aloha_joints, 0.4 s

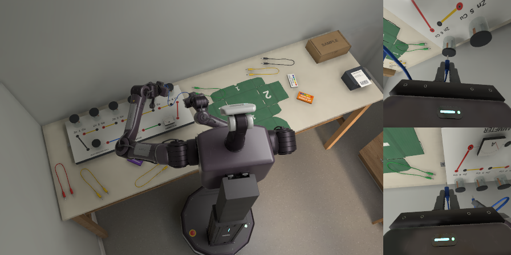R joints 28 -8 -63 92 61 -80 -12, 521 124 1043, 62 16 -77, -26 97 0, 11. L joints 34 53 -27 96 -63 -21 70, 609 262 1044, 56 -32 -77, 50 87 0, 10. Torso joints 840. Base. Camera -454 238 2612, 45 -6 -89, -13 -99 0
[0.596, 0.925, -0.476, 1.668, -1.092, -0.367, 1.228, 0.09, 0.495, -0.133, -1.092, 1.607, 1.064, -1.404, -0.205, 0.10, 0.840, 0.000, 0.000, 0.000]

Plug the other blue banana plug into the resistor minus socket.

[0.597, 0.925, -0.476, 1.668, -1.092, -0.368, 1.228, 0.00, 0.498, -0.124, -1.095, 1.612, 1.041, -1.409, -0.179, 0.00, 0.840, 0.000, 0.000, 0.000]
